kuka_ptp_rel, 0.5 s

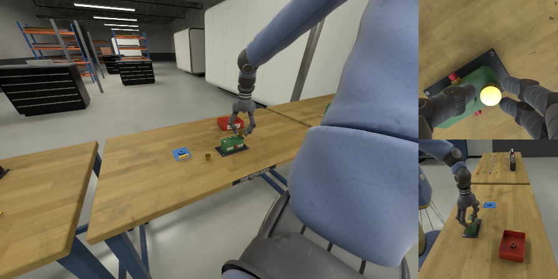R joints 0 145 -31 117 -38 36 -95, 472 -701 101, 0 -1 -100, -82 -57 1, 31, tips 0 -27 177, 15 26 178, -15 26 178. Torso joints 538. Camera 115 -73 476, 59 -62 -52, -73 -69 0

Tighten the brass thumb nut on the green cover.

PTP_REL {A1 -0.93, A2 1.74, A3 -1.48, A4 0.36, A5 3.30, A6 0.38, A7 -51.32}
